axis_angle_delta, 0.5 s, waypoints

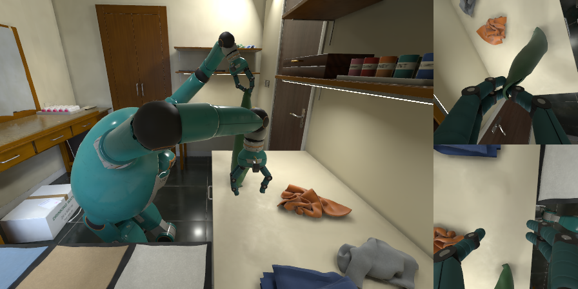R 504 -214 978, 0 0 -100, -99 -11 0, 69, tips 0 -44 145, 12 43 147, -12 42 147. L 511 185 1260, 47 -3 -88, -81 38 -45, 0, tips 0 7 147, 12 -7 148, -12 -5 147. Base. Camera 432 -778 1347, -6 93 -36, 100 7 1

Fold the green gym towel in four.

right position: 0.0 0.0 0.0; gripper: 7.0; thumb: 0.0 0.0 0.0; index: 0.0 0.0 0.0; middle: 0.0 0.0 0.0
left position: -0.3 -1.0 3.0; rotation: 0.86 -0.29 -0.42 14.0; thumb: 0.0 -3.2 -2.1; index: 0.0 2.6 -1.5; middle: 0.0 2.4 -1.4
base: 0.0 0.0 0.0
